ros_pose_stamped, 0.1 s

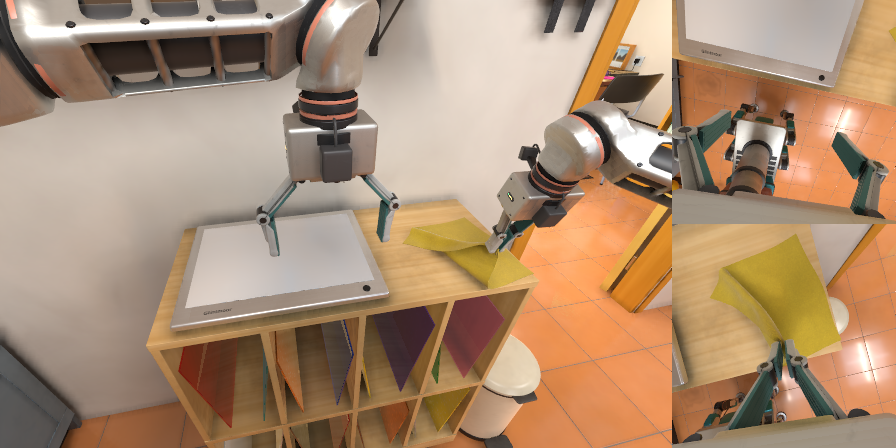R 567 -439 952, 31 -2 -95, -6 -100 0, 6. L 489 -78 1072, 0 0 -100, 0 -100 0, 144. Camera 151 -17 1351, 80 -16 -58, -20 -98 0
right_pose: {position: {x: 0.5673, y: -0.4390, z: 0.9523}, orientation: {x: 0.987, y: -0.031, z: 0.157, w: 0.005}}
right_gripper: {position: 0.0061}
left_pose: {position: {x: 0.4890, y: -0.0777, z: 1.0718}, orientation: {x: 1.000, y: 0.000, z: 0.000, w: 0.000}}
left_gripper: {position: 0.1440}

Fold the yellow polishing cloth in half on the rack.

right_pose: {position: {x: 0.5612, y: -0.4744, z: 0.9373}, orientation: {x: 0.988, y: 0.011, z: 0.157, w: -0.002}}
right_gripper: {position: 0.0062}
left_pose: {position: {x: 0.4890, y: -0.0776, z: 1.0717}, orientation: {x: 1.000, y: 0.000, z: 0.000, w: 0.000}}
